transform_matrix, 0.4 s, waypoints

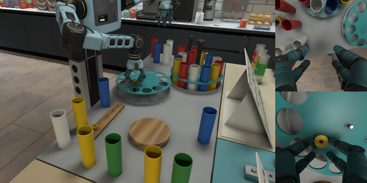R 389 -103 88, 0 1 -100, 70 72 0, 24, tips 19 -20 130, 19 20 130, -19 20 130, -19 -20 130. L 348 272 331, 0 0 -100, -5 -100 0, 50, tips 19 33 131, 19 -33 131, -19 -33 131, -19 33 131. Base. Camera 969 -907 593, -50 71 -50, 82 58 0
right matrix: -0.716 0.698 -0.003 0.389 0.698 0.716 0.006 -0.103 0.006 0.002 -1.000 0.088; gripper: 0.024; thumb: 0.019 -0.020 0.130; index: 0.019 0.020 0.130; middle: -0.019 0.020 0.130; ring: -0.019 -0.020 0.130
left matrix: 0.999 -0.047 -0.002 0.348 -0.047 -0.999 0.002 0.272 -0.002 -0.002 -1.000 0.331; gripper: 0.050; thumb: 0.019 0.033 0.131; index: 0.019 -0.033 0.131; middle: -0.019 -0.033 0.131; ring: -0.019 0.033 0.131
base: 0.000 0.000 0.000

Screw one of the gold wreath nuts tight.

right matrix: -0.716 0.699 -0.003 0.389 0.699 0.716 0.005 -0.104 0.006 0.002 -1.000 0.088; gripper: 0.030; thumb: 0.019 -0.022 0.131; index: 0.019 0.023 0.131; middle: -0.019 0.015 0.132; ring: -0.019 -0.015 0.131
left matrix: 0.999 -0.047 -0.002 0.348 -0.047 -0.999 0.003 0.272 -0.002 -0.003 -1.000 0.331
